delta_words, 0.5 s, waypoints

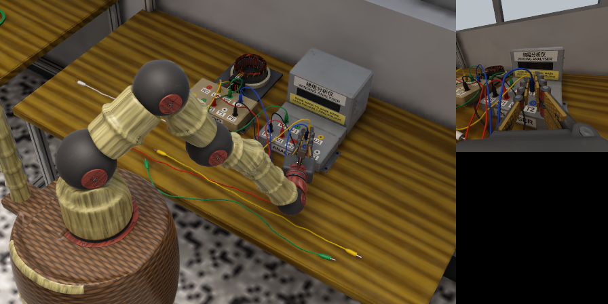R 253 1397 1376, 25 4 97, 97 1 -25, 10. Base. Camera 1511, 0 73 68, 100 -1 0

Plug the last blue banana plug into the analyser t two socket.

R left 1 down 17 away 2 cw 1 close 10 B500500500
